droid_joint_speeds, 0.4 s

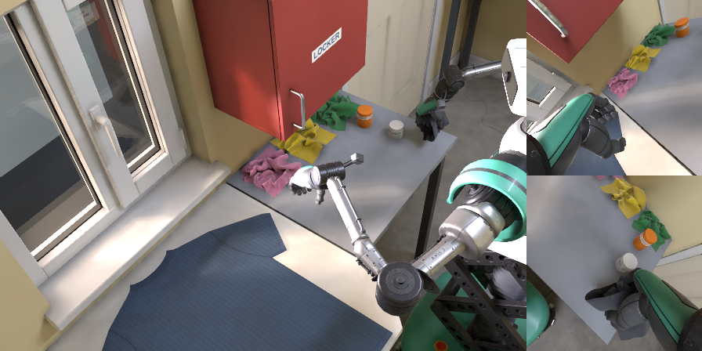R joints 57 75 -65 123 64 -68 35, 410 -259 831, -32 -7 -95, 92 22 -32, 21, tips 15 29 124, 21 66 125, 4 65 125, -13 60 122, -28 62 110. L joints 47 79 -33 117 77 -63 14, 494 302 968, 0 0 -100, -94 34 0, 40, tips 15 -20 124, 21 -74 125, 4 -75 125, -13 -75 122, -28 -77 109. Torso joints 233. Base. Camera -141 1103 2169, 49 -47 -73, -76 -64 -9

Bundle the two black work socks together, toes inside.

[-0.05, -0.09, -0.04, -0.16, -0.02, -0.06, 0.07, 0.79, 0.000, 0.000, 0.000, 0.000, 0.000, 0.000, 0.000, 0.000, 0.000, 0.000, 0.000, 0.000, 0.000, 0.000, 0.000, 0.00, 0.00, 0.00, 0.00, 0.00, 0.00, 0.00, 0.58, 0.000, 0.000, 0.000, 0.000, 0.000, 0.000, 0.000, 0.000, 0.000, 0.000, 0.000, 0.000, 0.000, 0.000, 0.000, 0.000, 0.000, 0.000, 0.000]
